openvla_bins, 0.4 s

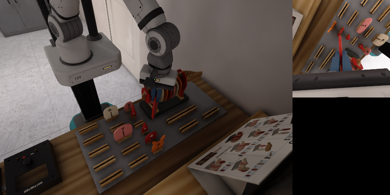R 35 1 586, -3 67 74, -96 -23 17, 5. Base. Camera 1495, 3 -67 -74

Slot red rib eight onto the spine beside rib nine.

165 72 160 129 91 88 0 128 128 128
